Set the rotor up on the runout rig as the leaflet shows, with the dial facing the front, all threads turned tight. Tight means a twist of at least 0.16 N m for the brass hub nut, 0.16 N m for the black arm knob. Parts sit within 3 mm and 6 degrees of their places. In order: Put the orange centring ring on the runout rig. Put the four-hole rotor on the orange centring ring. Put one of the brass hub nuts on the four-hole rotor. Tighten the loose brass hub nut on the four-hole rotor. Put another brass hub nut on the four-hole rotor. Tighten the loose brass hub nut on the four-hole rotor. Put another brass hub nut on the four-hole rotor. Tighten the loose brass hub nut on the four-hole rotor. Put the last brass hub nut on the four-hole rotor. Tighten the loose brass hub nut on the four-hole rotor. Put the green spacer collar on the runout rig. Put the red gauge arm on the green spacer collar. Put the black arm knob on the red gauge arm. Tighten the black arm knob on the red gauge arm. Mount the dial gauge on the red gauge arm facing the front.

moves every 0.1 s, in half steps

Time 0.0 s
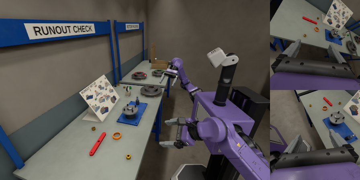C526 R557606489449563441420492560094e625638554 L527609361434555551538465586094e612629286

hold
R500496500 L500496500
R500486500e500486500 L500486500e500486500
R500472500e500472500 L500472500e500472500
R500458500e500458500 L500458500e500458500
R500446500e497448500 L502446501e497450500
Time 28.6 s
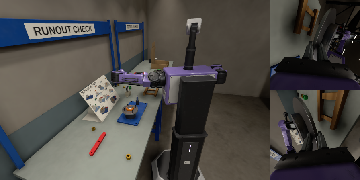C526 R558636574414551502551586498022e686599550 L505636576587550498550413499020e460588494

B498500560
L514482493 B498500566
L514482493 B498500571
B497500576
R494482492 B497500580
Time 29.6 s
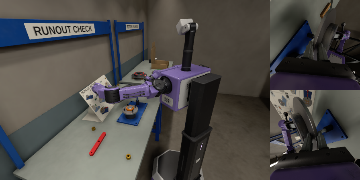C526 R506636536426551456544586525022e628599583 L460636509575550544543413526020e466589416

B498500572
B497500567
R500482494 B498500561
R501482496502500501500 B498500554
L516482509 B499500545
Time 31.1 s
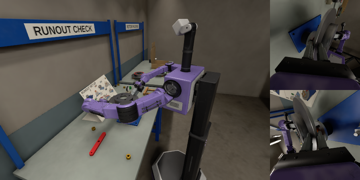C526 R489636503444551434534586538022e589599586 L454636463557550566532413538020e488588377

R516494487502494501500 L537494497502496501500
R531506482502488501500 L560506486502490501500
R544516477502484501500 L576516476502486501500
R541528477502486501500 L575528477502488501500
R530536481502490501500 L558534484502492501500
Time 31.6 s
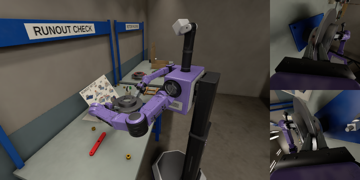C526 R495642501450550430530586540022e592604587 L464642458550550570529413541020e500600366

R513534488 L535532496502496501500
R502524491 L519524506
R498506493 L512506508
L512494508
hold
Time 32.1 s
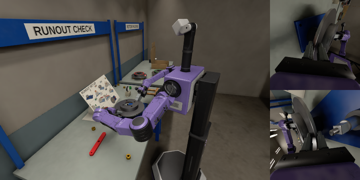C526 R497650500452550428529586541022e592608586 L467650457549550572528413542020e504603364

hold
hold
R500492494 L513492509
R501500493 L516498509
R505506491 L519506509
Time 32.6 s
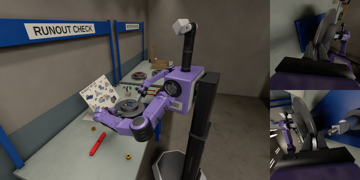C526 R497651500452550428529586541022e593609586 L467651456549550572528413542020e504603364

R505508491 L520508507
R505510491 L518510507
R501510493 L515510507
R499510492 L513510509
R498508493 L512508508
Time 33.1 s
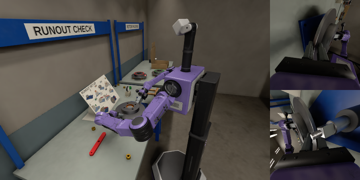C526 R498656500451550428529587541022e593612586 L468656456548550572528413541020e503603364

R499510492 L512510508
R499518492 L512518508
R499526492 L511524509
R499532492 L511530509
L511532509
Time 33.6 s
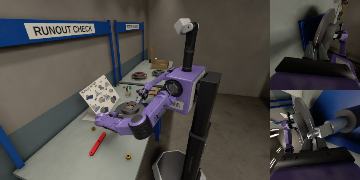C526 R498656500449547428526588539021e594614585 L468656456549547574527412538019e501601366

hold
hold
R499526492 L512524508
R499516492 L512514508
R499500492 L512500508
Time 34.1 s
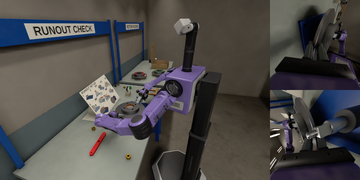C526 R498656500449546428526589538021e594614585 L468656456549546574526411538019e501602365

R499484492 L511482509
R499468492 L511466509
R499452492 L511450509
R499444492 L512446508
R502454491 L515456507
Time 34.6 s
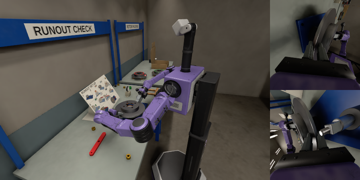C526 R498652500451550429530586541022e593609587 L468652456549550572527413541020e504604364

R501468490 L513470509
R498478490502498501500
hold
L511486509
R501484490
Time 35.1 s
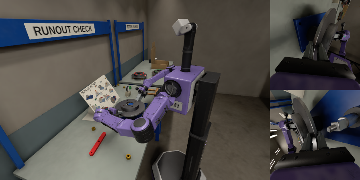C526 R498650500451550429530586541022e593608587 L468650456549550572527413541020e505604363

hold
R501492490 L512492508
R502498489 L512500508
R502506489 L512508508
R503510487 L513512506
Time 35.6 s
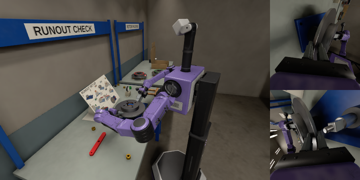C526 R498652500451550429529586541022e593609587 L468651456549550572528413541020e504604364

R502510489 L513512506
R502510489 L512510508
R501508490 L511510509
R501508490502500501500 L511510509
R501510490 L511510509
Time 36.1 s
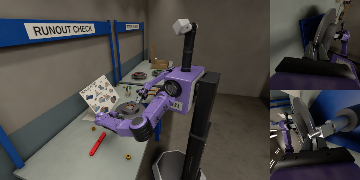C526 R498657500451550429529587541022e593612586 L468657456549549572528413541020e503603365

R501516493 L512514510499502502500
R501508493 L512508510
R502502491 L513502509
L513496509
R501494490
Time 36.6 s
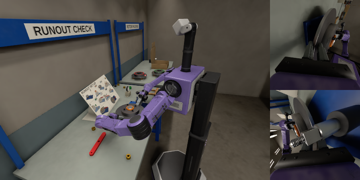C526 R498661500450550429529587541022e593614585 L468661456549549572528413541020e501602366

hold
hold
R498498496501500498513 L506496505500500500514
R499500502 L497498500
R505496515 L491494492
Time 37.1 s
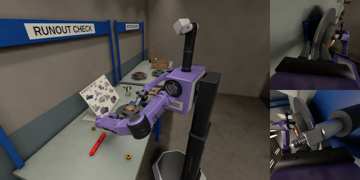C526 R498661499451550429529586541035e592614585 L468661456549549572528413540034e500601366

R515488529503500500506 L482488482
R523476541505502497500 L474478469
R534470553511504494500 L469474460499498502512
R549470571519508487500 L455480464486496504500
R559474591526510482500 L444490476471492506500
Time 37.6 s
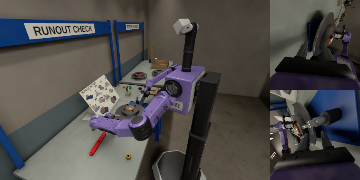C526 R506655511451558436535581547041e600606590 L461657449547553570528415545046e502602365

R566476607530514481500 L434500491460490510500
R569476613530514481500 L430508498457490513500
R571476614530514481500 L426510500457488513500
R571476614531516482500 L428510498459486514500
R571476614531516482500 L428510498459486514500
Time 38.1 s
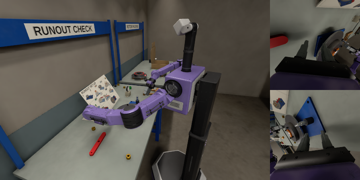C526 R522650537453578458551563559041e620592594 L444658448535578552529438573046e492593372

R571476614531516482500 L428510498460484516500
R572476615531516482500 L428510498460484516500
R571476617531518485500 L428510498462482517500
R572474615531518485500 L426508497462484517500
R572474615533518486500 L426508497462482520500
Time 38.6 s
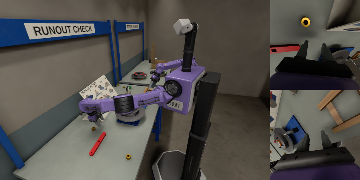C526 R538644563459590484566541563041e640587590 L428660447520594529524467591046e483583385

R572474615533518486500 L426506497462482520500
R573474618533518486500 L427508495463482521500
R573472618532518488500 L437506496465482522500
R573470618533518489500 L450504494466482524500
R574470616535520490500 L471500496477488517500
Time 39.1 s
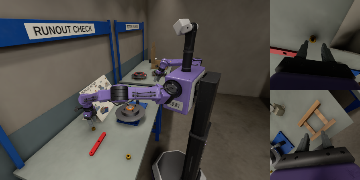C526 R554638590466593513577520561041e655590584 L413662446502600503514497599046e477577399

R572470615535520490500 L487500497
R571470614533520492500
R565470606532518493500
R552476584528516495500
R537484558522512495500
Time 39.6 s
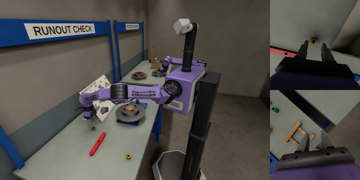C526 R568632613474588539586503552041e664595578 L412662446499600501513500599046e477576401

R521492531514506496500
R510496513
hold
hold
hold
L501508498
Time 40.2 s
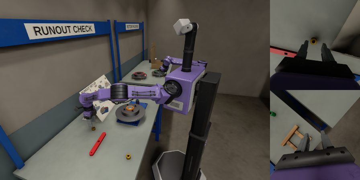C526 R570631615476587543586499550041e665596577 L412662446499600501513499599046e477576401

L503520497498500499500
L502536494
L501546496
L501544496
L501534496
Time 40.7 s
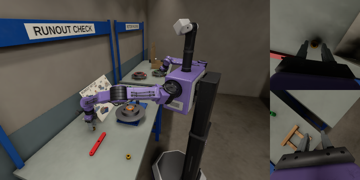C526 R570631615476587543586499550041e665596577 L413670445500600500513500599046e475579402

L501518496
hold
hold
hold
L500500500498500499471
hold
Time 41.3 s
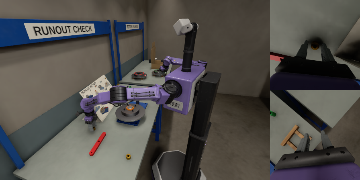C526 R570631615476587543586499550041e665596577 L413672445500600500513500599040e475580403

hold
hold
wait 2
L502486501
L504470501500498500500
L516442509500492500500
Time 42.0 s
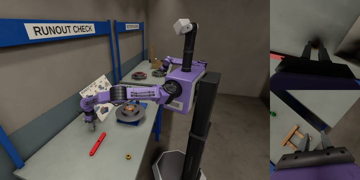C526 R570631615476587543586499550041e665596577 L413670445500600499512501599027e475579402

L532420515500482500500
L544402522500470500500
L556398524500462500500
L568402532500456497500
L579414537500454497500
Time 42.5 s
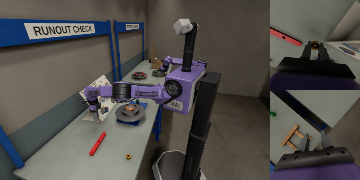C526 R570631615476587543586499550041e665596577 L423649450500600500489500599027e481570394

L590434543498454499500
L600454546498454499500
L609476549500456497500
L612490551501456498500
L613502553501454498500
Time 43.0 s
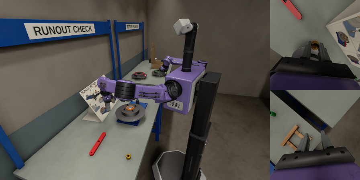C526 R570631615476587543586499550041e665596577 L446640460500600500455500589027e485566389

L612506551500454500500
L607510550500454497500
L600512546500456497500
L576512537501462498500
L553510524501472498500
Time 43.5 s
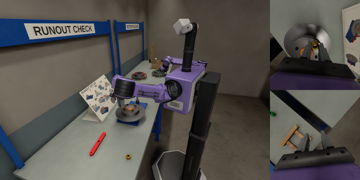C526 R570631615476587543586499550041e665596577 L468642471500600500427500569027e484564392

L529506512501484498500
hold
hold
hold
L498510499
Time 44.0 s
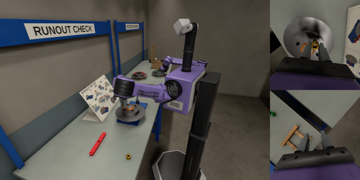C526 R570631615476587543586499550041e665596577 L472643473501600500423500563027e484564393

L497520497499498502500
L497526497
L498522499500504500500
L500514500500526500500
L500512500500554500500
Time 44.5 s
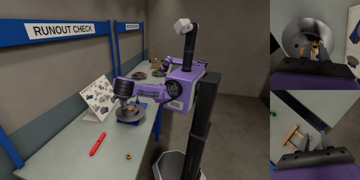C526 R571631615475587543586500550041e665596577 L472646473500600500425500567027e483565394

L498512499500586500500
L500512497500612500500
L498506499500626500500
L499502502502630501500
L500500500500632500500
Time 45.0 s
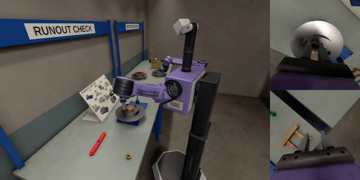C526 R570631615476587543586499550041e665596577 L472647472500600500500500600025e483564394

L500500500500632500500
L500500500500632500500
L500500500500630500500
L498500499500630500500
L498500499500630500500
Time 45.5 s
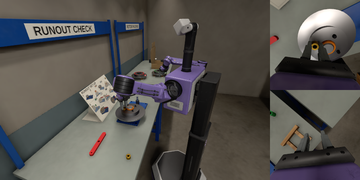C526 R570631615476587543586499550041e665596577 L472647473500600500587500550025e484563395

L498500499500630500500
L497500497500630500500
L497500497500630500500
L497500497500632500500
L497500497500632500500
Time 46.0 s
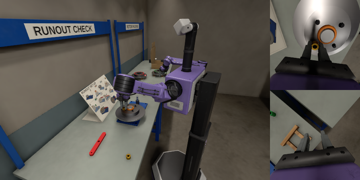C526 R570631615476587543586500550041e665596577 L472647473500600500587500450025e484562395

L496500499500630500500
L494500498500630500500
L494500498500630500500
L494500498500630500500
L493500499500630500500
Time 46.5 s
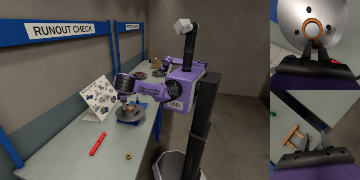C526 R571631615475587543586500550041e665596577 L472647472500600500501500400025e484561395

L494500500500632500500
L494500500502624501500
R497500500 L494500500502584501500
L494500500502540501500
hold
